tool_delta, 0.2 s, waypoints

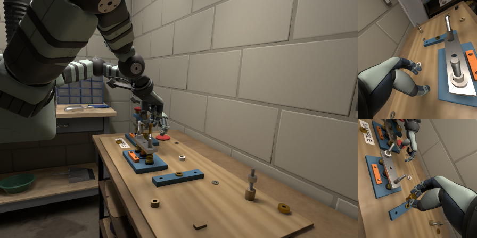R -83 153 687, 1 100 0, 55 0 84, 12, tips 13 26 105, 21 51 106, 5 51 105, -8 36 47. L -83 243 920, -10 97 -23, -91 0 41, 41, tips 13 -12 105, 20 -66 105, 5 -67 105, -9 -34 56. Base. Camera 353, 1 19 98, 100 -6 0

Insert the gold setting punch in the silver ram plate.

R535531476500501519488t502512497i498493498m500495498r500500500 L500500500500500500501t500500500i500500500m500500500r500500499 B500500500
